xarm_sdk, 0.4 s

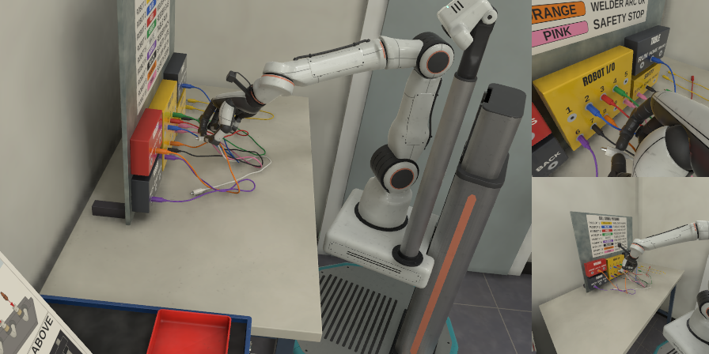R 554 279 131, 26 46 -85, 75 -65 -13, 0, tips 25 52 155, 28 79 157, 9 63 90, -14 59 80, -31 59 73. Base. Camera -102 1474 918, 30 -78 -55, -90 -42 11
arm.set_servo_cartesian([553.8, 279.2, 131.1, -171.3, -30.9, 44.2])
arm.set_gripper_position(0)
arm.move_thumb(25.4, 51.9, 154.9)
arm.move_index(27.9, 79.0, 156.7)
arm.move_middle(9.4, 63.0, 89.7)
arm.move_ring(-13.9, 59.3, 80.1)
arm.move_little(-31.2, 59.2, 72.6)
base.move(0.0, 0.0, 0.0)

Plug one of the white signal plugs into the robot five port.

arm.set_servo_cartesian([585.8, 237.2, 169.8, -161.7, -28.6, 25.8])
arm.move_thumb(26.3, 67.5, 146.9)
arm.move_index(29.2, 64.9, 148.5)
arm.move_middle(9.4, 63.9, 89.2)
arm.move_ring(-14.9, 61.3, 79.1)
arm.move_little(-30.9, 59.6, 71.8)
base.move(-0.1, 0.1, 0.0)
